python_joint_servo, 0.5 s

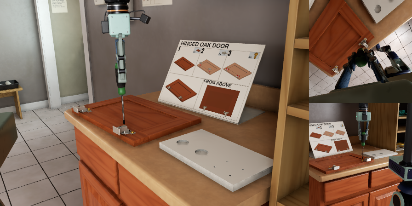R joints 6 20 47 103 -17 64 -131, 410 236 203, 0 -2 -100, -4 -100 2, 31. Torso joints 407. Base. Camera 319 -657 378, 20 93 -29, 98 -22 -3
arm.servo_j([0.102, 0.358, 0.818, 1.804, -0.302, 1.122, -2.281])
arm.gripper.move(0.031)
torso.move(0.407)
base.move(0.000, 0.000, 0.000)

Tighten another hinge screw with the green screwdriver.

arm.servo_j([0.075, 0.365, 0.784, 1.820, -0.302, 1.094, -2.164])
arm.gripper.move(0.022)
